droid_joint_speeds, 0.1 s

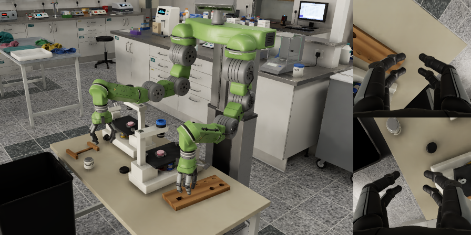R joints -3 11 67 32 124 143 -33, 583 -171 237, 0 0 -100, -94 35 0, 50, tips 19 -33 147, 18 33 146, -18 33 146, -18 -33 146. L joints 15 -21 67 66 121 146 -44, 452 297 163, 0 0 -100, 87 50 0, 27, tips 18 21 146, 18 -22 146, -18 -22 146, -18 22 147. Torso joints 714. Base. Camera 1223 1183 976, -58 -72 -39, -78 62 2

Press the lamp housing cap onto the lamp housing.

[0.00, -0.01, 0.01, 0.00, 0.00, 0.00, 0.00, 0.60, 0.000, 0.000, 0.000, 0.000, 0.000, 0.000, 0.000, 0.000, 0.000, 0.000, 0.000, 0.000, 0.00, -0.01, 0.01, 0.01, 0.00, 0.00, 0.00, 0.79, 0.000, 0.000, 0.000, 0.000, 0.000, 0.000, 0.000, 0.000, 0.000, 0.000, 0.000, 0.000, 0.000, 0.000, 0.000, 0.00]
